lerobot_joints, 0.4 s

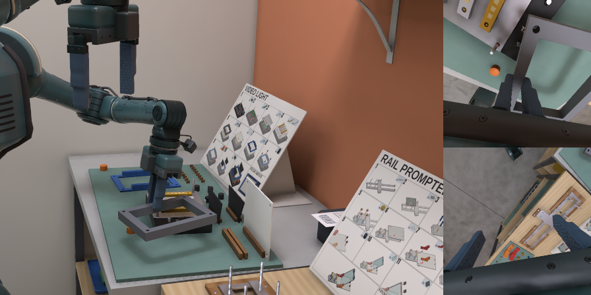R joints 143 59 -103 109 -53 112 -100, 333 -270 444, 0 0 -100, 43 90 0, 110. L joints 51 48 -58 111 76 -100 -95, 390 205 95, -14 -8 -99, 50 -87 0, 15. Torso joints 436. Base. Camera 431 -1147 620, 8 96 -28, 100 -7 4
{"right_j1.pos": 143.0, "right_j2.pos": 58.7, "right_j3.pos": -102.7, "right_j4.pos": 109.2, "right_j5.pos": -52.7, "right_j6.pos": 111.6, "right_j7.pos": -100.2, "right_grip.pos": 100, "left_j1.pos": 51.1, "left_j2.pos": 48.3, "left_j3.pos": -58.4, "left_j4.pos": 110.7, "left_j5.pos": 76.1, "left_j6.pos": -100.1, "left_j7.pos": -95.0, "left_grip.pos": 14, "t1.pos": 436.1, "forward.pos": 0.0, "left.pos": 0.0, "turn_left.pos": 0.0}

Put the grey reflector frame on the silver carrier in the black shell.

{"right_j1.pos": 143.0, "right_j2.pos": 58.7, "right_j3.pos": -102.7, "right_j4.pos": 109.2, "right_j5.pos": -52.7, "right_j6.pos": 111.6, "right_j7.pos": -100.2, "right_grip.pos": 100, "left_j1.pos": 46.1, "left_j2.pos": 62.0, "left_j3.pos": -49.9, "left_j4.pos": 115.1, "left_j5.pos": 81.1, "left_j6.pos": -94.8, "left_j7.pos": -73.7, "left_grip.pos": 0, "t1.pos": 436.2, "forward.pos": -0.1, "left.pos": 0.0, "turn_left.pos": 0.0}
